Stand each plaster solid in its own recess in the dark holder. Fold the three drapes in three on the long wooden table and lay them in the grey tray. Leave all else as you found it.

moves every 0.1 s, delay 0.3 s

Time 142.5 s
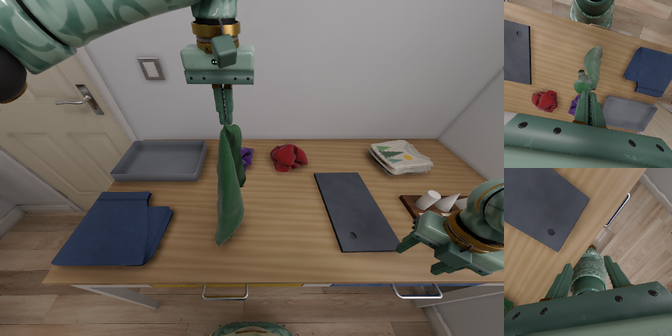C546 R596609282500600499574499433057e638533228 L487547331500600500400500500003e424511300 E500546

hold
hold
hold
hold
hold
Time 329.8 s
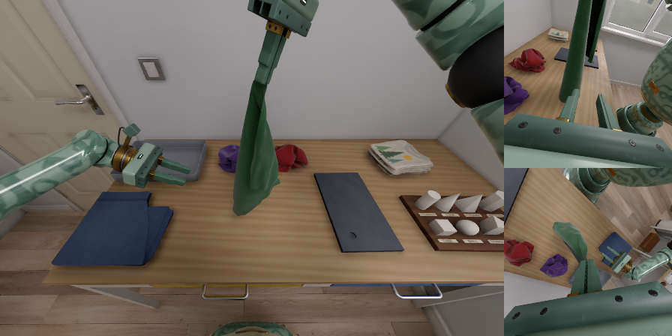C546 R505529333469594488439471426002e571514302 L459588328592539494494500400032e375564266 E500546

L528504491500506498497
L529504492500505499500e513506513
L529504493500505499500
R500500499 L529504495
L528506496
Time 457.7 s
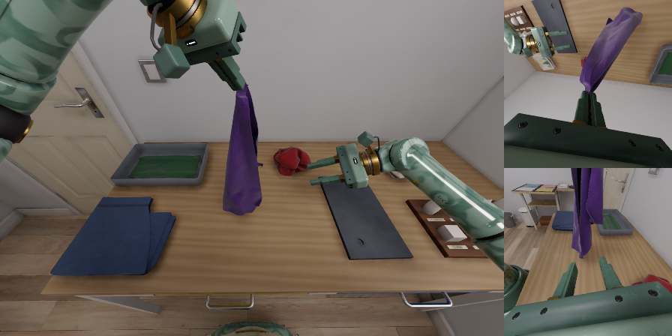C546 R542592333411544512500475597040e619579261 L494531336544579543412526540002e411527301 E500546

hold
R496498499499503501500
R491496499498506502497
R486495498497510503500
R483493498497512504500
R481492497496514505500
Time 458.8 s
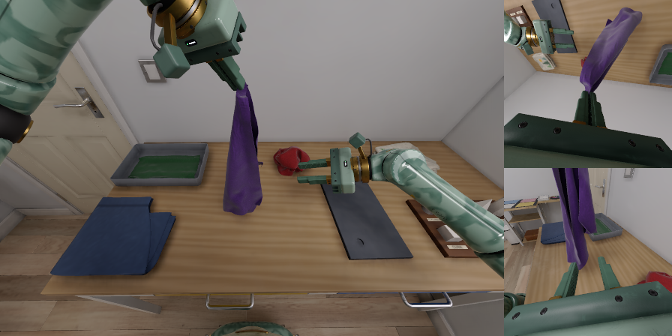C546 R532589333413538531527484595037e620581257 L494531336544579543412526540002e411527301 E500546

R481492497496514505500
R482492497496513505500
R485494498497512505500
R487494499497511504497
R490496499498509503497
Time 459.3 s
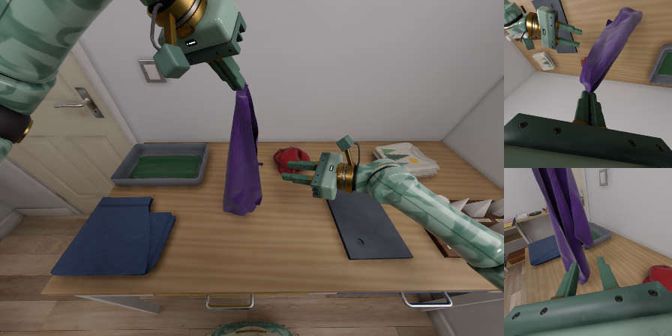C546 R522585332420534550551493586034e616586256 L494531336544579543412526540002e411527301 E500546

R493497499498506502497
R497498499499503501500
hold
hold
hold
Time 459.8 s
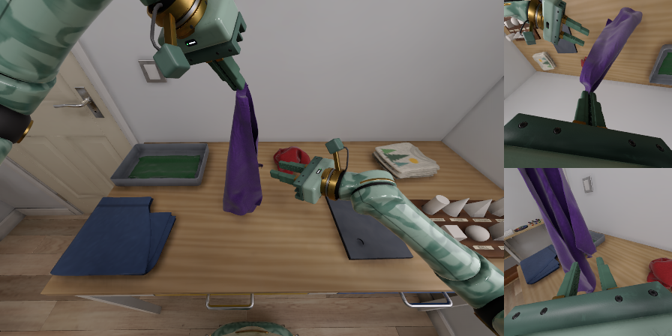C546 R516583331427532561564500577031e608594256 L494531336544579543412526540002e411527301 E500546

hold
hold
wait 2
R497501503500500500503
R494503507500500500506
R491505511
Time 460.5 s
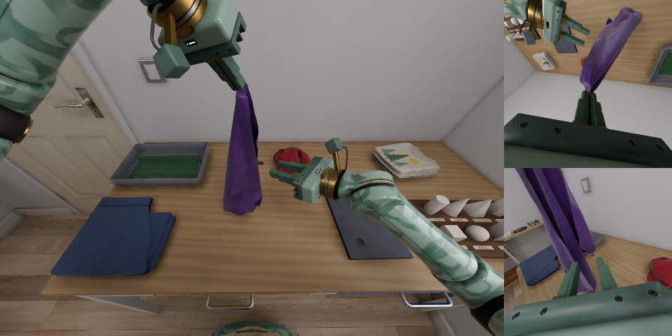C546 R516583331427532561564500577031e608594256 L494531336544579543412526540002e411527301 E500546

R488506513
R486507514
R485507514
R485507513
R485506512
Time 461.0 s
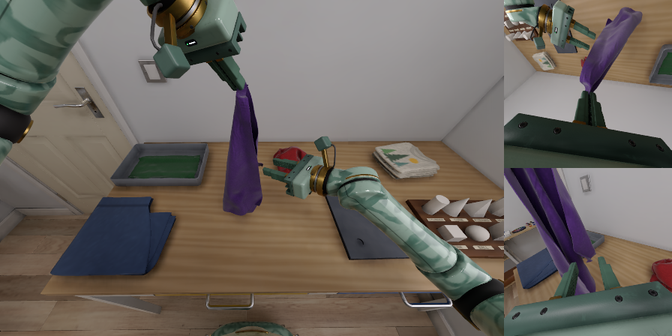C546 R511586337427532561564500577037e602597260 L494531336544579543412526540002e411527301 E500546

R487505511
R489505509
R492503507
R494502505
hold
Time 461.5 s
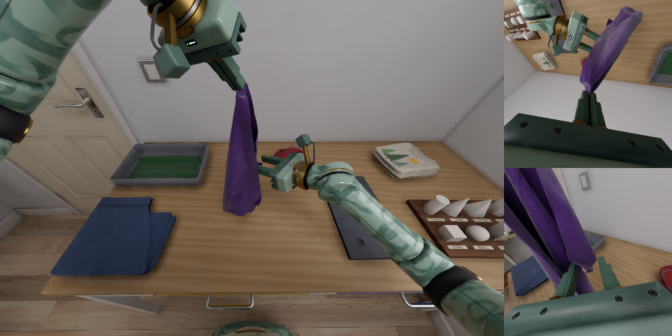C546 R504590344427532561564501577037e594599265 L494531336544579543412526540002e411527301 E500546

R499500500
hold
R500500499
hold
hold
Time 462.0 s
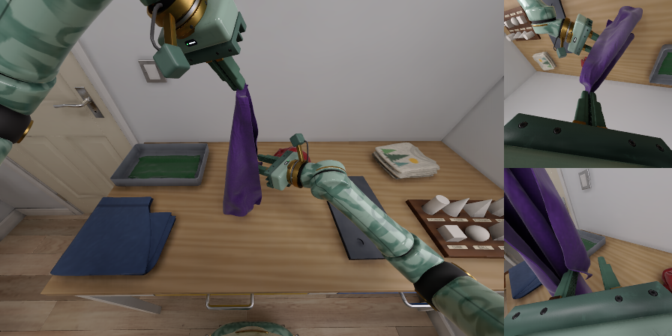C546 R502590345427532561564501577037e592599266 L494531336544579543412526540002e411527301 E500546

hold
hold
hold
hold
R501500500500500500489
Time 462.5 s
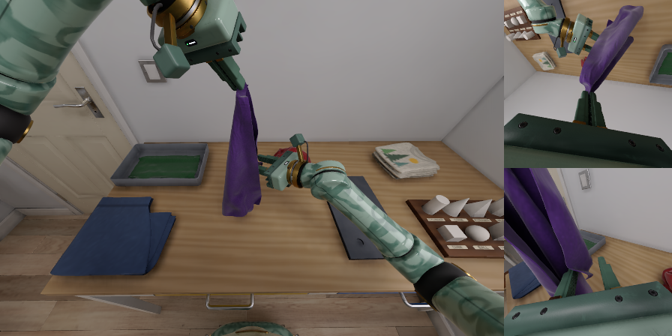C546 R502590345427532561564501577037e592599266 L494531336544579543412526540002e411527301 E500546

R501500501500500500479
hold
R501500500
R501500500501500500492
hold
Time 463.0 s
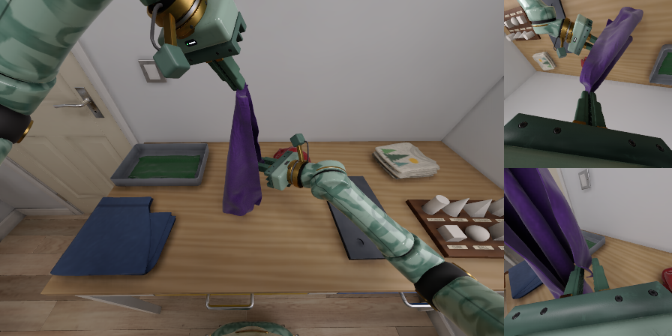C546 R503590345427532561564501577016e593599266 L494531336544579543412526540002e411527301 E500546

hold
hold
R500499500499500500495
hold
R500500499500500500500
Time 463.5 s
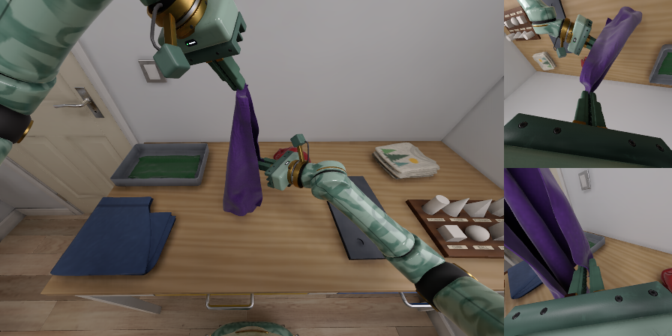C546 R503591345427531561564500577007e593599266 L494531336544579543412526540002e411527301 E500546

R500500499
hold
hold
hold
hold
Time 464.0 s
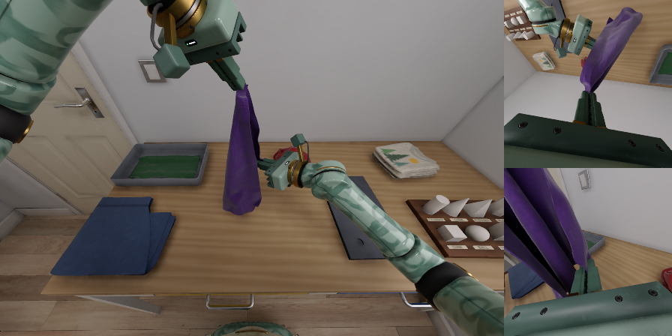C546 R503591345427531561564500577002e593599266 L494531336544579543412526540002e411527301 E500546

hold
hold
hold
hold
hold
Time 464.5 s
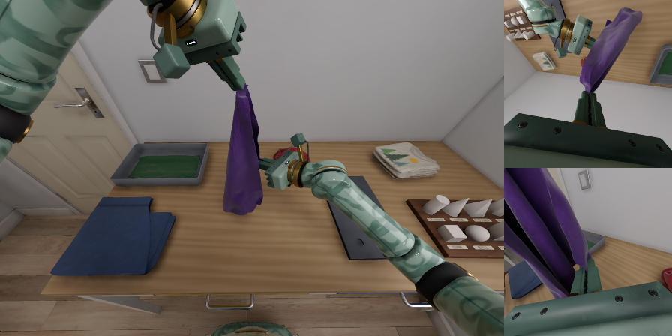C546 R503591345427531561564500577002e593599266 L494531336544579543412526540002e411527301 E500546

hold
hold
hold
hold
hold
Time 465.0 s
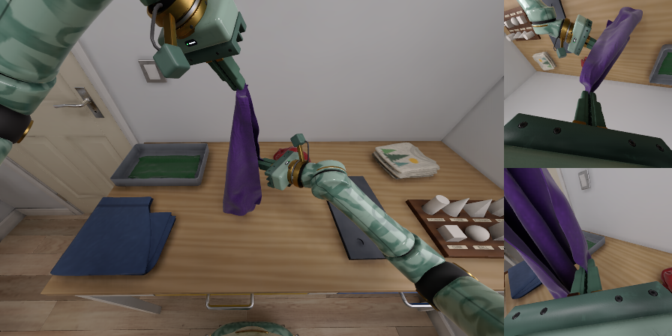C546 R503591345427531561564500577002e593599266 L494531336544579543412526540002e411527301 E500546

hold
hold
hold
hold
hold
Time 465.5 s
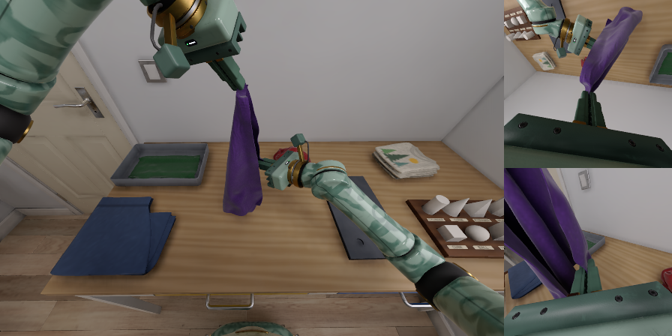C546 R503591345427531561564500577002e593599266 L494531336544579543412526540002e411527301 E500546

hold
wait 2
R503497501501500498500 L497498500502502501500
R507494502501499495500 L494496502503505502500
R510490503501498492500 L490494504505508503500
R513487504501497491500 L488493505506510503500
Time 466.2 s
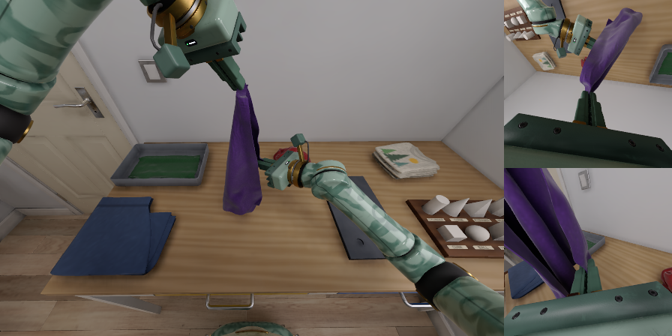C546 R503591345427532561564500577002e593599267 L494531336544579543412526541002e410527301 E500546

R514486504502497490500 L488493505506511504500
R514485504502497489500 L488494505506511504500
R514485504502497489500 L488495506507510504500
R514484505502497490500 L487496506507510504500
R513484505502497490500 L488497506507511504500
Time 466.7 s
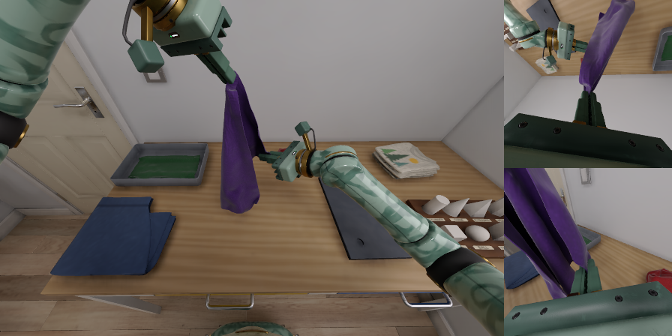C546 R509585347430541559560489579002e600589273 L489528339546578543419517556002e407530300 E500546

R513484504502497489500 L489497506507511504500
R513483504501497489500 L489498506507510504500
R512483504501497490500 L489499506507510504500
R511482504502497490500 L490500506507510504500
R511482504502497489500 L491501506507510504500e499513500
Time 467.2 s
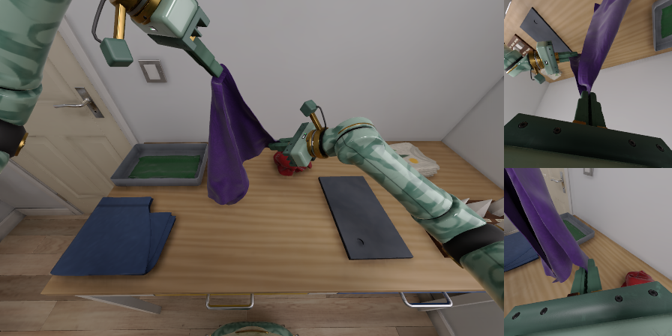C546 R516577350436552557552475581002e604577280 L482526342549575544431503572002e405534299 E500546

R511482504502497489500 L491501506508510504500
R511482503502497490500 L491502507508510504500
R510481503502497490500 L492503507507510504500
R509481503502497489500 L493503506507510504500
R508481504501497489500 L493504506508510504500
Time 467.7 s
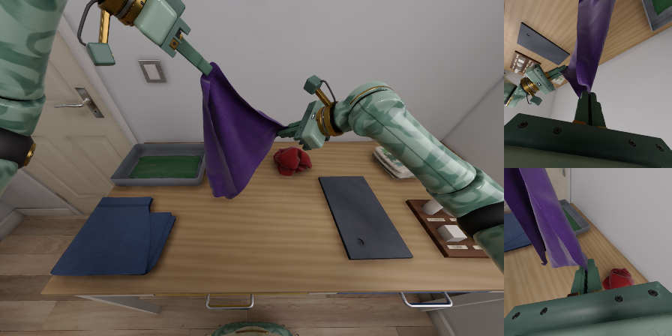C546 R522567352444561555542464583002e606566286 L477527346552573545446488583002e404540298 E500546

R508481504501497490500 L493505507508510504500
R507481503502497490500 L494506507508510504500
R507481503502497489500 L495505507508510504500
R506481503502497489500 L496506506508510504500
R505481503502497490500 L496507507508509504500
